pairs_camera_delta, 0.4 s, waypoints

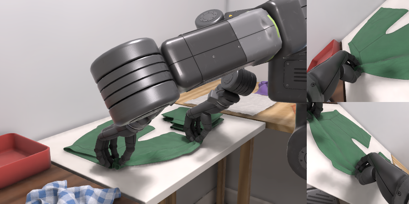R 130 113 1040, -2 96 29, -79 -19 58, 2, tips 17 47 118, 20 62 123, 4 65 123, -12 67 122, -28 69 109. L -84 154 901, -3 95 30, 78 20 -59, 3, tips 17 -45 119, 20 -61 124, 4 -64 123, -12 -65 122, -28 -67 109. Base. Camera 408, -1 -96 -27

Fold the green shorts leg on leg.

R: position x=-3 y=+1 z=+3 rotation rx=+0.0 ry=+0.0 rz=-0.1 grip=+17 thumb thumb_x=-1 thumb_y=-17 thumb_z=+6 index index_x=+0 index_y=+3 index_z=+1 middle middle_x=+0 middle_y=+0 middle_z=+1 ring ring_x=+0 ring_y=-1 ring_z=+0 little little_x=+0 little_y=-1 little_z=+0 | L: position x=-3 y=+2 z=+2 rotation rx=-0.1 ry=+0.0 rz=-0.1 grip=+13 thumb thumb_x=-1 thumb_y=+14 thumb_z=+5 index index_x=+0 index_y=-2 index_z=+1 middle middle_x=+0 middle_y=+0 middle_z=+1 little little_x=+0 little_y=+1 little_z=+0 | base forward=+0 left=+0 turn_left=+0.0
